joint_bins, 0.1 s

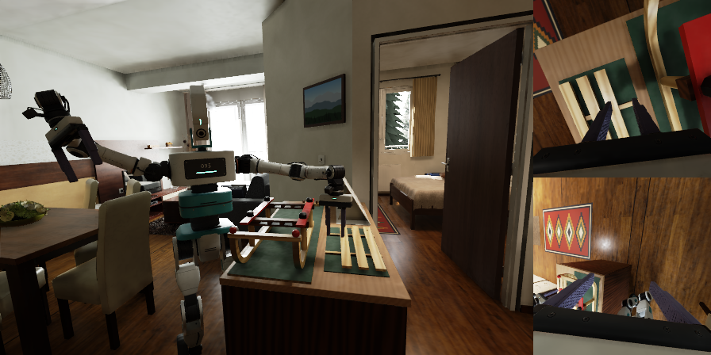R joints -5 115 32 80 -49 100 -129, 407 -435 445, 26 32 -91, -60 -69 -42, 128. L joints 76 47 -65 52 -104 93 134, 582 448 114, 5 -5 -100, -76 -66 0, 47. Torso joints 388. Base. Camera 1387 -187 504, -92 38 -14, 39 92 -5

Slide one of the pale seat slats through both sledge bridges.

128 128 128 128 128 128 128 255 125 128 126 120 126 125 123 93 128 128 128 128
